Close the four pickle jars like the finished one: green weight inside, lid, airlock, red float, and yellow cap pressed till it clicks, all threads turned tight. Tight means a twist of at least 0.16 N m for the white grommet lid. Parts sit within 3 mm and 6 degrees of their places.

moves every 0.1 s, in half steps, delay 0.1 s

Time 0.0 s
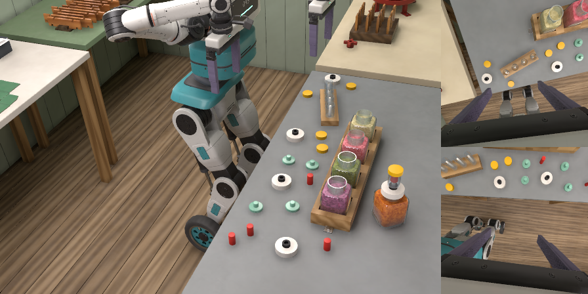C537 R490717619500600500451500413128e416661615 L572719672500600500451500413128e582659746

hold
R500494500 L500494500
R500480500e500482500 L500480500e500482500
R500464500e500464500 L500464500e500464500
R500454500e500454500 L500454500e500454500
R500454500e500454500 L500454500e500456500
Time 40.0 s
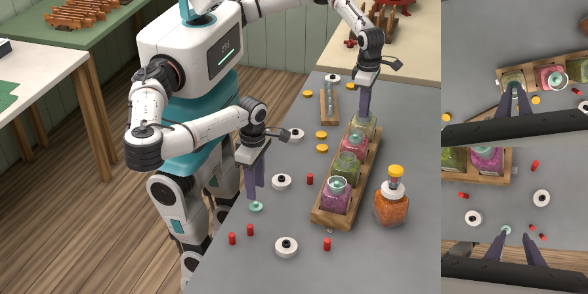C537 R507751526500600500454500411046e447674482 L597748605500600500454500411014e574668675

R499520523
R498536536
R500548543 L498500499500500500497
R501548535 L498484499e498488499
R500540518 L500458500e496474499
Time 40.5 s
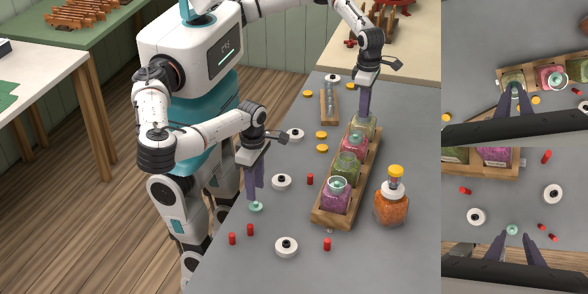C537 R507760534500600500454499411046e454677483 L597748605500600500454500411017e574668675

R499526504 L499452520500496500500
L495472557500492500500
L495494588500486500540
L494506604500480500540
L493510608502478501540
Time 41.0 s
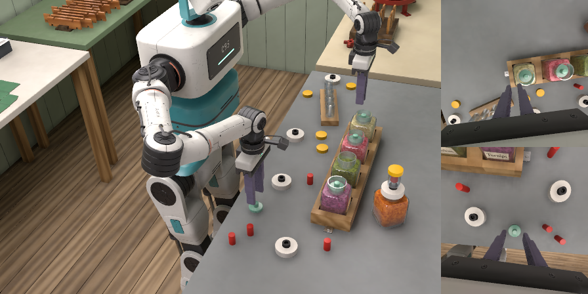C537 R507764536500600500454500411046e456679483 L596741618500600500461500408017e571665686

L492514610502478501540e461512593
L494518611502478501539e455516591
L494516611500478500500e451524584
Re500494500 L494516611502478501500e445528582
L492516610502478501500e441530574
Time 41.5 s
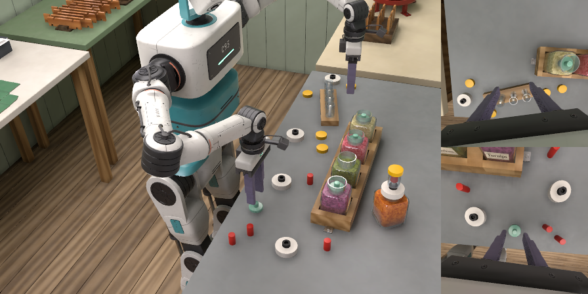C537 R507764536500600500454500411046e456679483 L594745652500600499484499401082e556671717

L495516610502478501500
L495518610502478501500
L492520610503478500500
L492520610501478498500
L493522608501478498500
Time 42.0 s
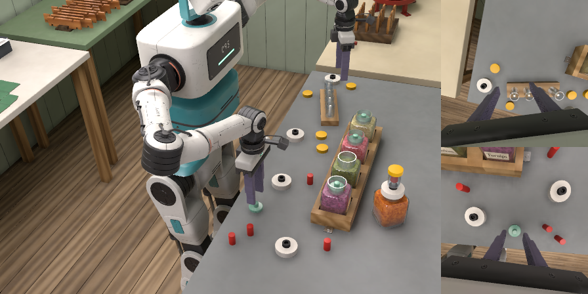C537 R507764536500600500454500411046e456679483 L592750679500600500503500400082e542679731

L495526607502476501500
L494534598502480501500
L496542584503484500500
L497544556503488500500
L500538524
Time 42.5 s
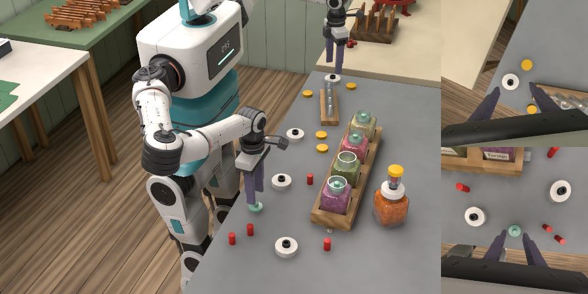C537 R507764536500600500454500411046e456679483 L591760705500600500522500402082e524687740

L500526506
Le497506500
L498502499
hold
hold
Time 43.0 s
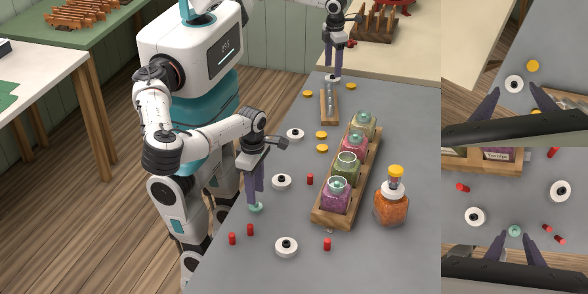C537 R507764536500600500454500411046e456678483 L590763706500600500522500402082e524688740

R500512500
R500522500
R500530500
R500532500
R500524500
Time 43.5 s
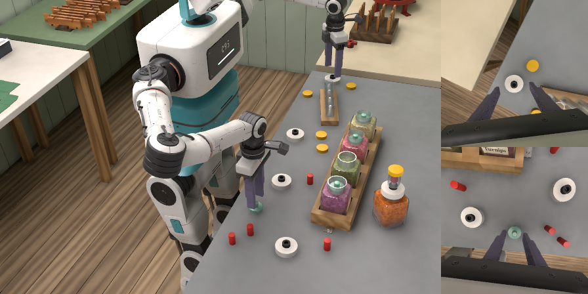C537 R507769536500600500454500411046e457680483 L590763706500600501522501402082e524687740

R500514500
hold
R500502500
R500500500500500500460
R500500500500500500460
R500500500500500500460
hold
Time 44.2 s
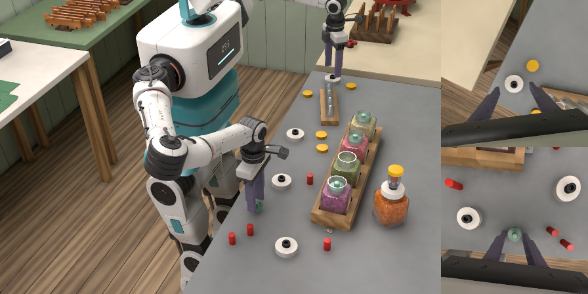C537 R507772536500600500454500411046e458682483 L590763706500600501522501402082e524687740

hold
R498500499500500500473
hold
R500500500
R500498500
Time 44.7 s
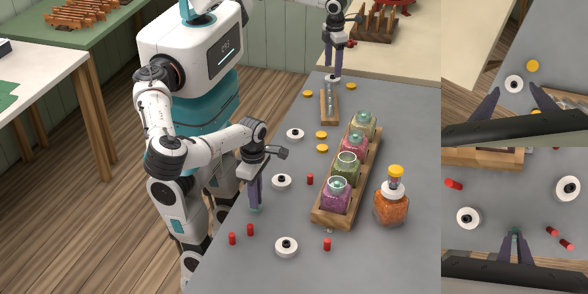C537 R507772536500600500454500411013e458682483 L590763706500600501522501402082e524687740

R500482500
R504464501
R524450505
R548442512
R572442518
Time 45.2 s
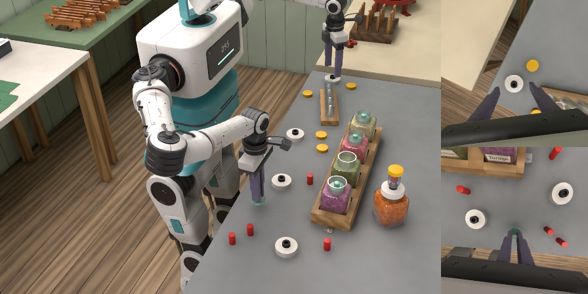C537 R510763536500600500454500411013e458679484 L590763706500600501522501402082e524687740

R585446521e576470526
R592450522e574468530
R597454523
R597456523
R597458523
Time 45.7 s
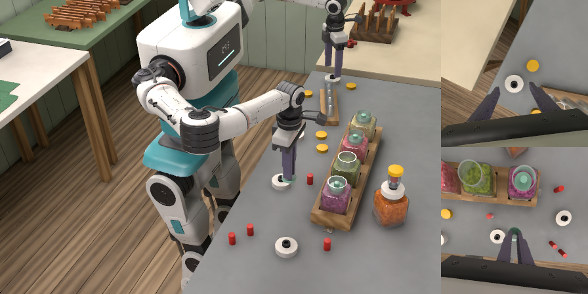C537 R534749542499600500454499411013e478672491 L590763706500600501522501402082e524688740

R597458523
R598460524
R597462523
R597466523
R591474521
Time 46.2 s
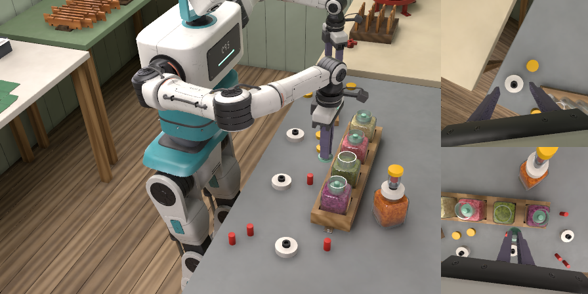C537 R561738549499600500454500411013e497668506 L591763706500600501522501402082e524688740

R578486517
R546506508
R516522500
R500520497
R498508499
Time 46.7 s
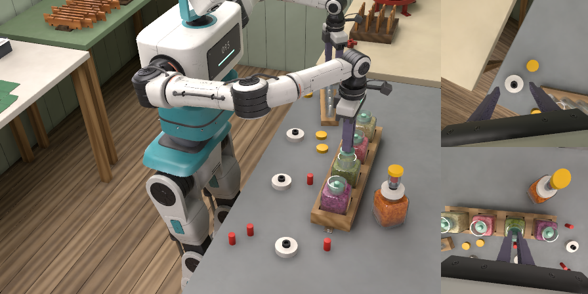C537 R574738552500600500454500411013e507669518 L590763706500600501522501402082e524688740

hold
hold
R501522498
R500540497
R500544497
R500536500
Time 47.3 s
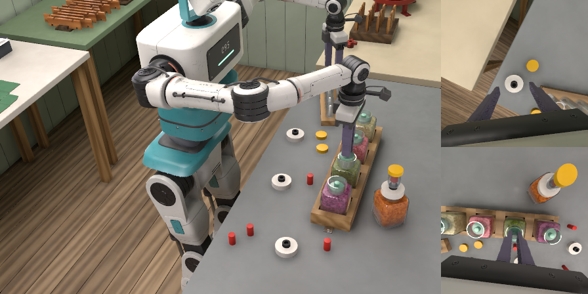C537 R574743552500600500454500411013e507672518 L590763706500600501522501402082e524688740

R500522500
hold
R500500500
hold
L500502500
L502516501
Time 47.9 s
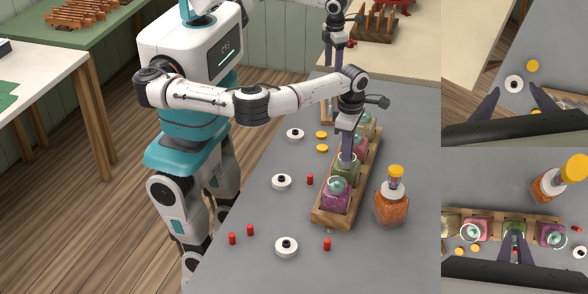C537 R574748552500600500454500411013e508675518 L591763706500600500522501402082e524688740

L503532503
L503544503
L502546501
L499534502
L500516500498500499500
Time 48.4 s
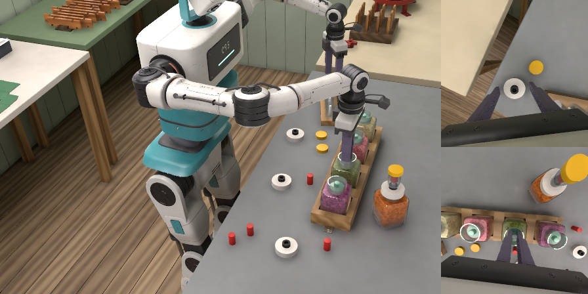C537 R574748552500600500454500411013e508675518 L591773706500600501522501402082e526687739

L498506499
hold
L500500500
R500500500500500500510 L500500500500500500460
R500500500500500500505 L500500500500500500460
L500500500500500500460
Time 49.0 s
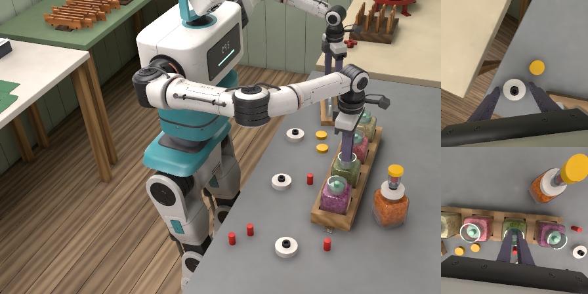C537 R574748552500600500454500411013e508675518 L591774706500600500522500402082e526687739

L500500500500500500460
L500500500500500500460
L500500500500500500490
L500496500500500500490
L500482500500500500490
L500464497500498500500
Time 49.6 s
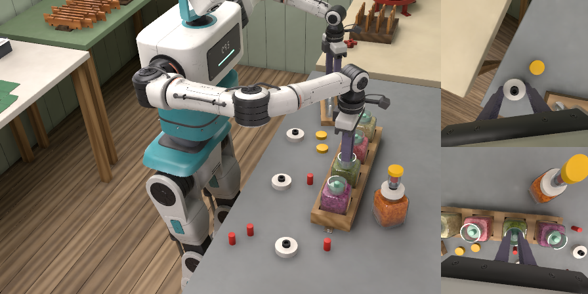C537 R574748552500600500454500411018e508675518 L591774706500600500522500402059e526687739

L501442487500490500500
R500496500 L502428473497482500500
R500472500 L502426449497474500500
R494452500e494468498 L503432423496468499500
R466466505 L503444408496464499500
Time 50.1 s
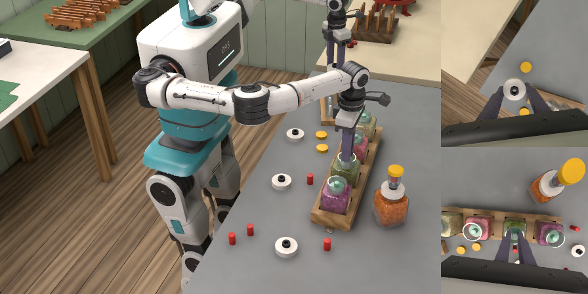C537 R574744552500600500454500411018e508674518 L591757698501600498537498407059e526687739

R436496513502500501540 L503458402496464499500
R417518516502500501540 L504466398496464499500
R409530516500500500540 L506472396494464498500
R405538518500500500540 L507478395495464496500e557468459
R404540519502500501529 L504480395495464496500e560458452
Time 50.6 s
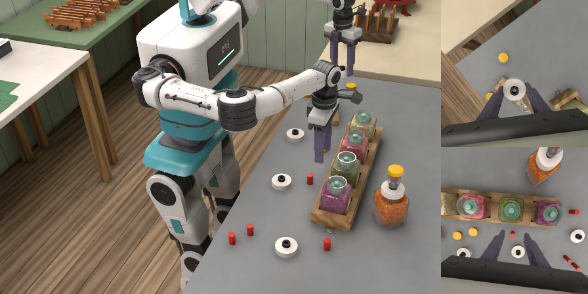C537 R555746555501600500454500411063e499670507 L593746671504600496566494425059e540680732

R405540518 L505480393495462496500e560456446
R409542516 L505482393495462496500e561462436
R420544515 L506482396495464496500
R436544513 L506482396495464496500
R464540508 L507484395495464496500
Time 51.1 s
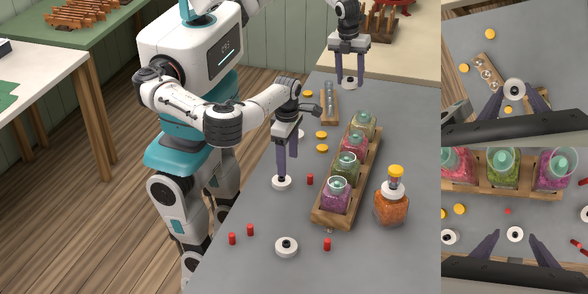C537 R531758560501600500454501411081e490674499 L594741642509599496587490452059e557669716

R487534502 L507484395497464495500
R500520500 L506484396498464496500
L506486396498464496500e534472400
L505494406498470496500e525476405
L503504420498478496500
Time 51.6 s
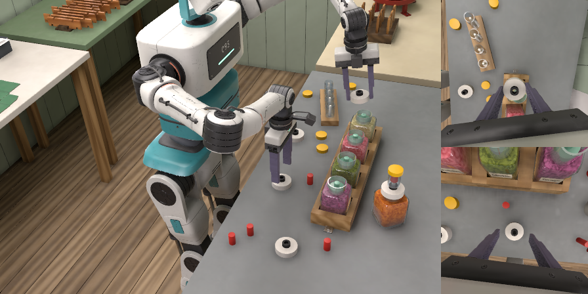C537 R528763560500600500454500411081e490678498 L596737613514599499598486484059e570661690

L502518454497488497500
L502524486
L502518501
hold
R498500499
